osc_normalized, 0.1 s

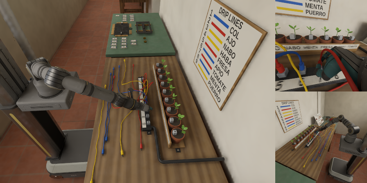R 642 -102 863, 33 52 -79, 85 -53 1, 3, tips 17 27 90, 16 48 92, 6 38 53. Base. Camera 548 -718 1613, 4 71 -70, 100 -6 0

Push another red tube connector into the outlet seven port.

[0.002, 0.002, 0.001, 0.009, -0.025, -0.025, 1.00, 0.000, 0.000, 0.000, 0.000, 0.000, 0.000, 0.000, 0.000, 0.000, 0.000, 0.000, 0.000]
